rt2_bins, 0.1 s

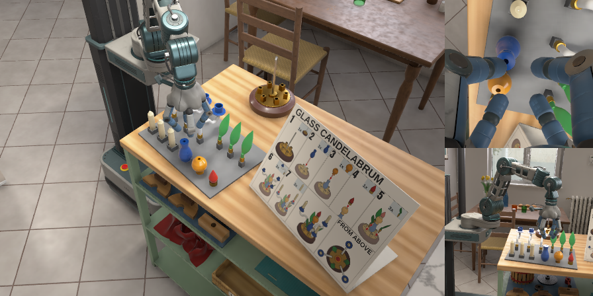R 550 -265 151, 0 1 -100, 58 82 0, 44, tips 0 -32 158, 31 0 158, 0 32 158, -31 0 158. Base. Camera 1267 -898 1042, -47 51 -72, 74 67 0

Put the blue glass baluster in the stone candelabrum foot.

0 128 127 122 128 128 128 184 128 128 128 128 128 128 128 128 128 128 128 128 128 128 128
